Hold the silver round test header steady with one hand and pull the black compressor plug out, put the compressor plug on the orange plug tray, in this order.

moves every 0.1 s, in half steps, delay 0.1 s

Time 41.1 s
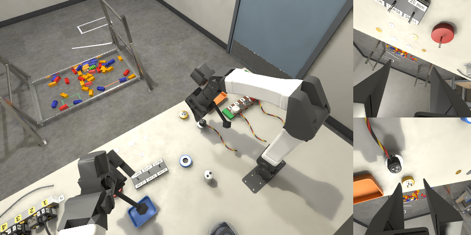C556 R513665358456589515435480427041 L440652291471579554426517435075

R518538526528492491500
R510520514519496496500
hold
hold
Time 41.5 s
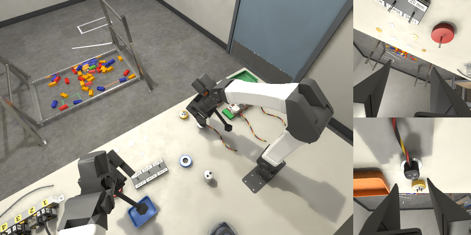C556 R517673363460587530438499421054 L440652291471579554426517435075

R502500500
R502502500500498500500
R499518496499492504500
R497534493499490508500
R499542494497492507500
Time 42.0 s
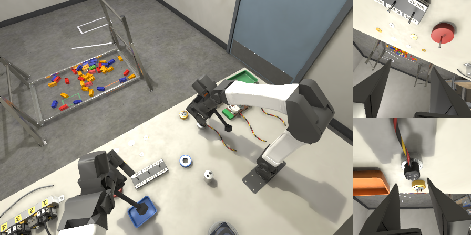C556 R517675363458586529441498419054 L440652291471579554426517435075

R498534498499496504460
R498522500500498502460
R502512500500500500460
R502508498498500500472
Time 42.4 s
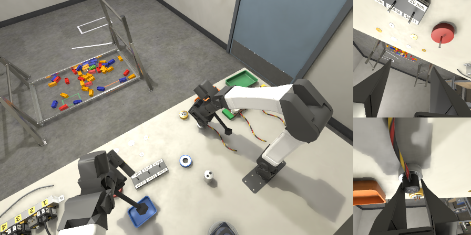C556 R516680363455585527443496418028 L440652291471579554426517435075

R501502496 L504498501502500500500
R499476494 L520492504514498501500
R496444487496500499500 L539484507527496499500
R484408477487504506500 L561476514542496496500
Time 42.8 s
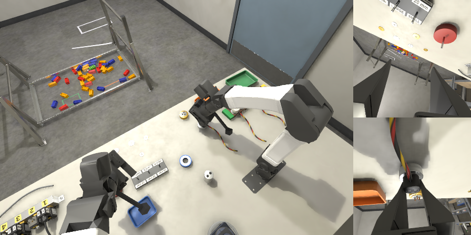C556 R517679361456586525443495418027 L443651292470576558427521435075

R471390468475508514500 L572472518550496493500
R465398459460512517500 L572472516553496488500
R465418449448514517500 L569472513554496482500
R469440447441516513500 L563474512553498478500
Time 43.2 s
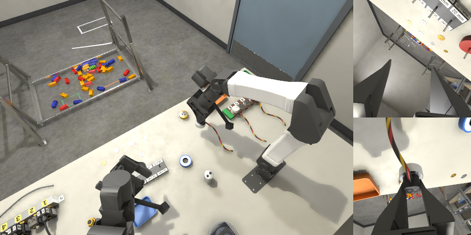C556 R513661354452587509439474425027 L456646295473554580430546445075

R471452448437520510500 L563474510552500473500
R473454450437520508500 L561476512548502471500
R472452452438520506500 L561476512547504468500
R470452454436522504500 L559478513545504468500
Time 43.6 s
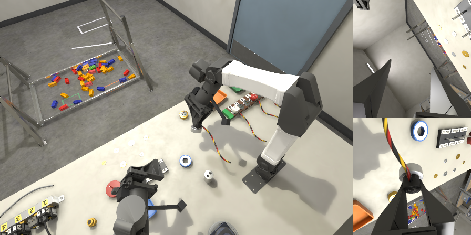C556 R508653343448583479433445451027 L469641298482528594441574467075

R468452453435522502500 L555478512541506467500
R471452452435522500500 L549478511537506468500
R474452452435522500500 L546482513532506469500
R476450455435522498500 L544486514526506472500
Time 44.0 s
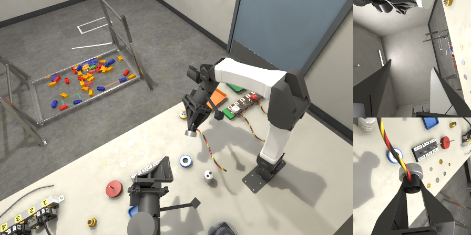C556 R503645333443567452427433492027 L481635301490502600462592494075

R476452457436520496500 L540490516523506476500
R477458459440518495500 L535490519518506479500
R482464464448516494500 L532496524513506484500
R486468469456512496500 L524500533
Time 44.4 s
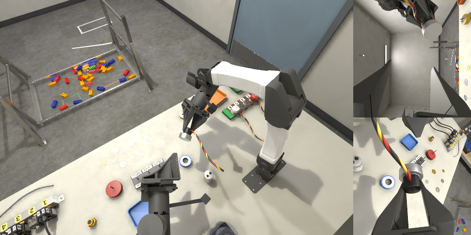C556 R499639327440551439425438522027 L488634304494492599474596507075

R489470473464508497500 L520500536
R493474482478506500500 L514494525
L508494512
hold
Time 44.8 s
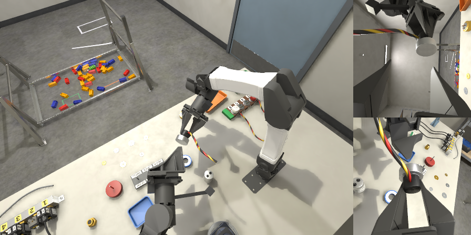C556 R497637323438543434424447536027 L490634309494490599476597508075

hold
R499484496495500505500
hold
hold
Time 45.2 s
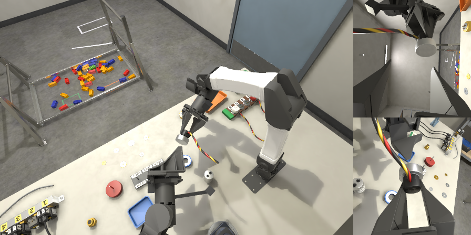C556 R497637323438543434424447537027 L491634310494490599476597508075

hold
L506510520505500495500
L509524536506500489497
L513538547506500489500
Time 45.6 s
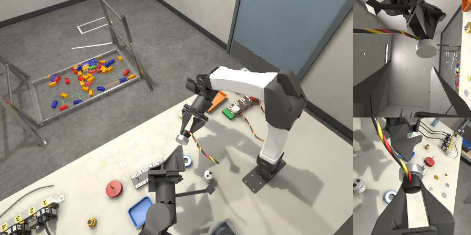C556 R497637323438543434424447537027 L491635312494488599478597510075

L512532545506500489497
L514516543
L515504538503500494500
L512496525
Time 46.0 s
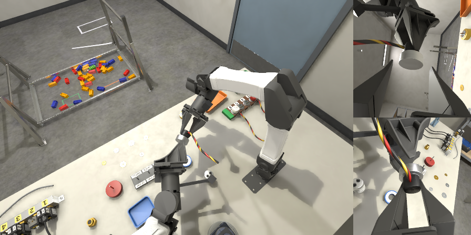C556 R497637323438543434424447537027 L494641320493487599483598512069

L506500513
hold
hold
hold
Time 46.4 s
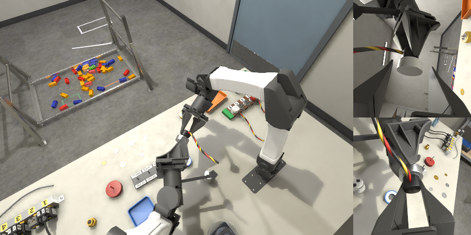C556 R497637323438543434424447537027 L495641322492486599484598512069

L502496502502500500460
L502496502502500500460
L497498504502500498460
L499500504500500498460
L502500502500500500490
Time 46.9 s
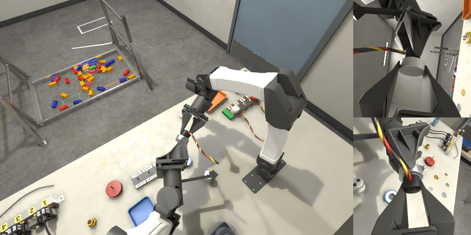C556 R497637323438543434424447536027 L495641322493485599484598513044

L500502502498500500490
R498484500495502505500 L493500503500498500490
R497486507497504506500 L492498500500496498500
R497490518501506506500 L480496496503492496500
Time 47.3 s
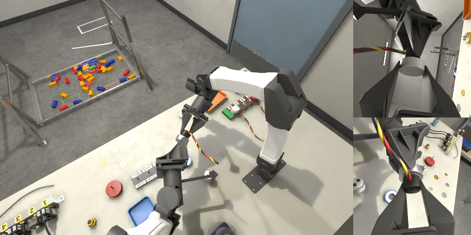C556 R497637324438543435424446537027 L494641322492485599485598513044

R500494533507510507500 L469492492503486494500
R501500549511514506500 L455490489505480493500
R502506564515518507500 L444486485506474491500
R503510578521522508500 L434484483508470489500
R505514593525524507500 L428484482508468489500
R506518607529526508500 L428482480
R508522620533530506500 L428482480
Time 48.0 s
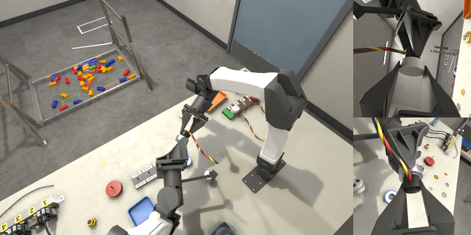C556 R497637325437544436425446537027 L494641322490486598485598513044

R510524630537534507500
R513526637542536506500
R510518598534522502500 L453466489514478488500
R500506551522508502500
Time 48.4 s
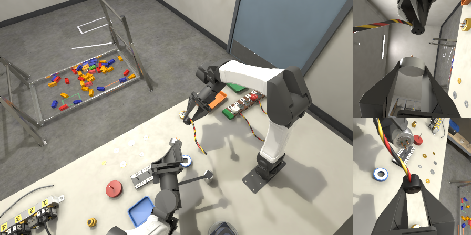C556 R500641343427551455432439542027 L488644321481488598484598509044

R500502533514506503500
hold
hold
hold
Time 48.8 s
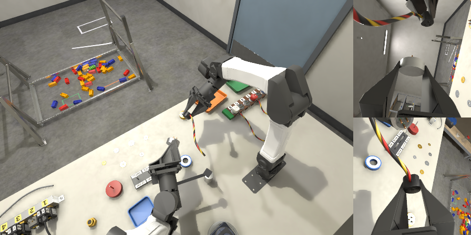C556 R500642348425554461434435538027 L486642321479486597486598511044

hold
hold
hold
R514510525503508484500
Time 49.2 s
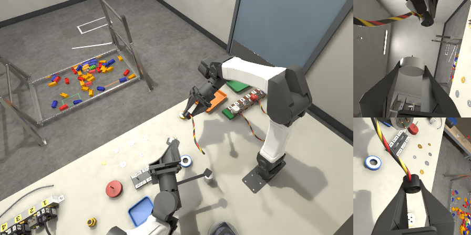C556 R500642348425554461434435538027 L486642321479486597486598511044

R529522550506516469500
R541530571509524455500
R548536580508530449500
R553538585508534445500
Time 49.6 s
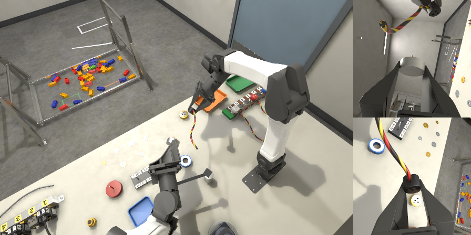C556 R506647358436572473426449544027 L486642321479486597486598511044

R557536586508534445500
R559534587510534445500
R560534589512536445500
R559534587516538446500
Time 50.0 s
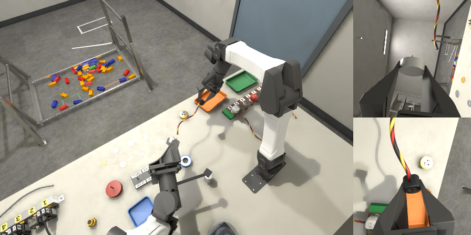C556 R517654376463593492423475559027 L486642321479486597486598511044

R557536584516538446500
R557538584518538448500
R561544587520536451500
R558556582518532457500
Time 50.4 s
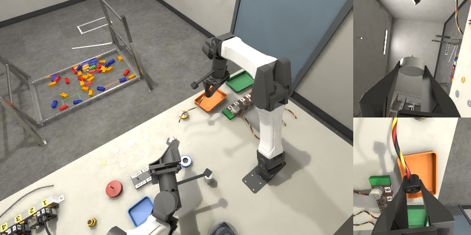C556 R528662393499600510434492575027 L486642321479486597486598511044

R555568576515526462500
R539576554510516478500
R520576532
R508568514
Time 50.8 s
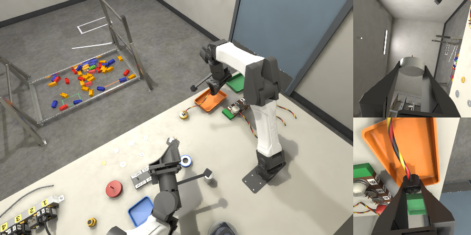C556 R537675406522596518445497583027 L486642321479486597486598511044

R503554505
R502540500
R502528500
hold
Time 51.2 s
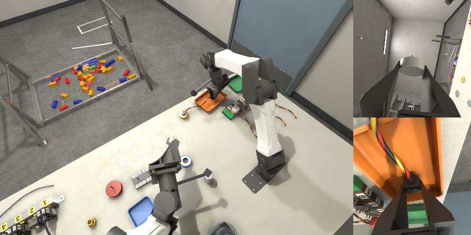C556 R537684407521596519445496583027 L486642321479486597486598511044

R504510499
hold
hold
hold
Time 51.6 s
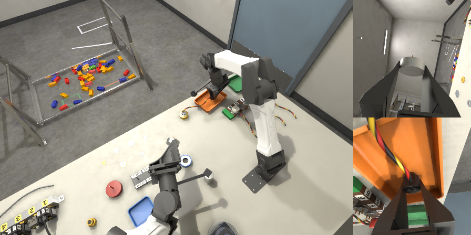C556 R537684407521596519445496583027 L486642321479486597486598511044

hold
hold
R504510499498502500519
hold
hold
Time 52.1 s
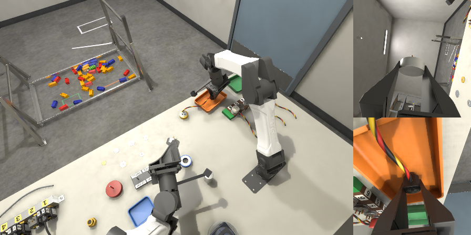C556 R537685407521596518445496584034 L486642321479486597486598511044

hold
R502492500
R498462502500500500500
R494424499502498502500
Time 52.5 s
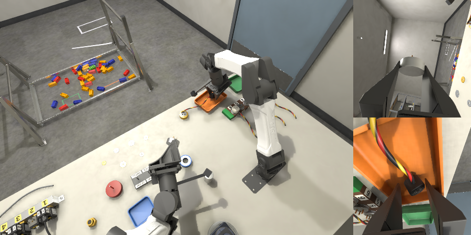C556 R537684407521596518445496584046 L486642321479486597486598511044

R490394490499494508500
R470390464493484517504
R445416435485470528500
R426446409475460536503
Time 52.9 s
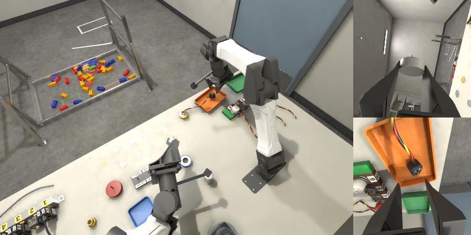C556 R534668404516597516441496581050 L486642321479486597486598511044

R417464399470456539500
R417470393470456541504
R421468389469456543500
R426462388471456545503
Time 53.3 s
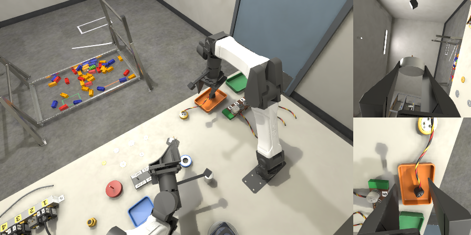C556 R517659382485599495420491560057 L486642321479486597486598511044

R430456385473458546500
R437452382473458548503
R443446381471460547500
R449442384472464550504
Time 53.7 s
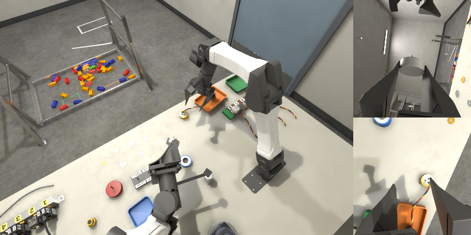C556 R505652363463588471412476541063 L486642321479486597486598511044

R451438385472466552500
R458442390475470546500
R461452403481478537500
R471468417487486526500
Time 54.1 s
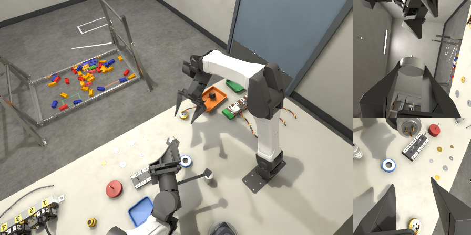C556 R495641341447565445416454527067 L486642321479486597486598511044

R479482431
R487494453
R492496476500500502500
R498498491
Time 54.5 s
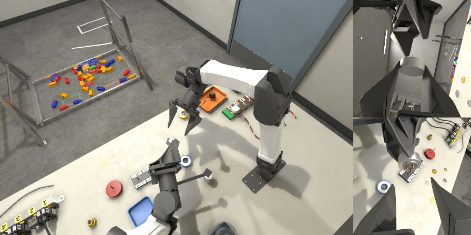C556 R490637327444555438419446525067 L486642321479486597486598511044

hold
hold
R494496477
R488496455
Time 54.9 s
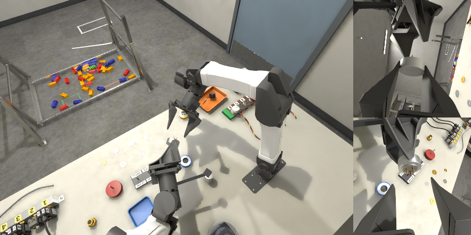C556 R490637326444555438420446525067 L486642320479486597486598511044

R488498447
R490500457502498500500
R493500474
R496500487500500500460
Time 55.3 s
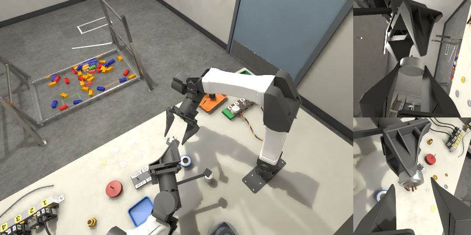C556 R488637318444555438420446525067 L486642320479486597485598511044

R499500494500500500460
R499500494500500500460
R499498496502500502490
R499498496502500502490
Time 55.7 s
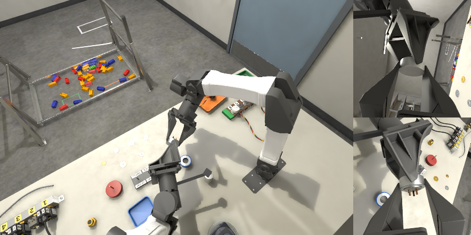C556 R487637316444555438419446525044 L486642320478486597486598511044

R499498496502498502490
hold
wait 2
L494486497505498497516
L500498500502500500524
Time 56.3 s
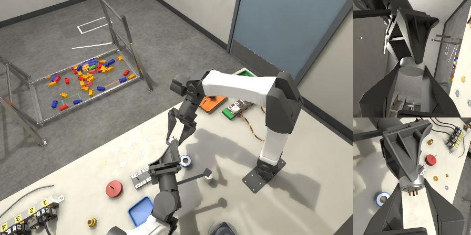C556 R487637317444555438420446525044 L486642320478486597486598511044

L496500499500498500500
R500500500 L494500497
R510504520507496503500 L488500479492496509500
R520512545517494507500 L482502456483494517506
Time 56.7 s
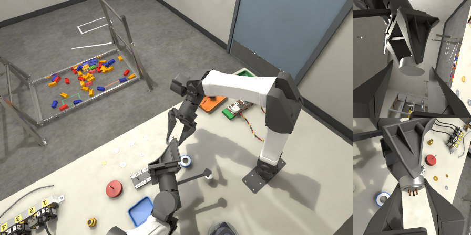C556 R487638317444555438420446525044 L486642320478486597485598511068

R529520562534492513500 L475498440477494524500
R532530565550488518500 L473502440472492527500
R535534562555486519500 L465510449470492529500
R535534560559484519500 L459514458470494529500
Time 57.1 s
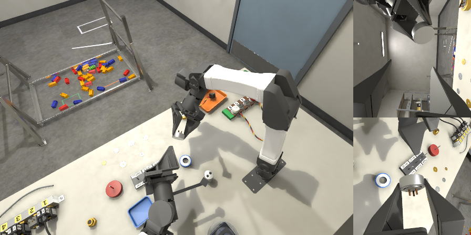C556 R492643327444564448422438507044 L482641311476496597471596497074

R536534558560484516500 L457514469471494525500
R534534557561482514500 L455510479474494521500
R534534557561482510500 L460502486479496516500
R535534560564482508500 L467498490483498513500
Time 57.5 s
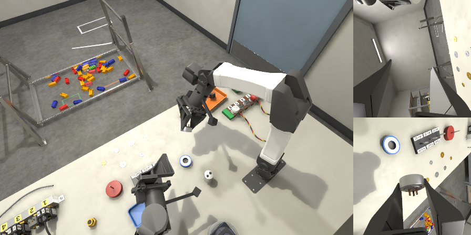C556 R499652339442576470430435472044 L474644304472510596456587478074

R535534562564484504500 L481496494491498506500
R535536562565484502500
R537538564565484498500
R537542564562486494500
